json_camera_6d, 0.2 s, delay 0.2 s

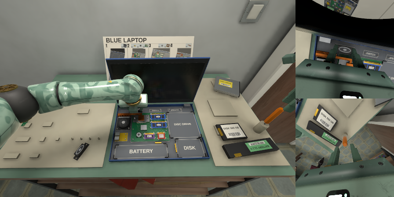R 469 18 430, 1 68 73, 54 -62 57, 34. L -58 49 612, -1 39 92, 100 -2 1, 43. Base. Head -1 47. Camera 509, 0 -68 -73
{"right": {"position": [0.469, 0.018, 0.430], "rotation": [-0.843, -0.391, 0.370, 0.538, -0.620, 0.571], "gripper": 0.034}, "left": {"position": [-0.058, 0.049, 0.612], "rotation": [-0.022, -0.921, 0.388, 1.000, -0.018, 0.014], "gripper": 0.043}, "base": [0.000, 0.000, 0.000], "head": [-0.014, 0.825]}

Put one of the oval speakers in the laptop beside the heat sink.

{"right": {"position": [0.468, 0.018, 0.430], "rotation": [-0.843, -0.391, 0.370, 0.538, -0.619, 0.571], "gripper": 0.034}, "left": {"position": [-0.058, 0.048, 0.612], "rotation": [-0.022, -0.921, 0.389, 1.000, -0.017, 0.015], "gripper": 0.058}, "base": [0.000, 0.000, 0.000], "head": [-0.016, 0.826]}
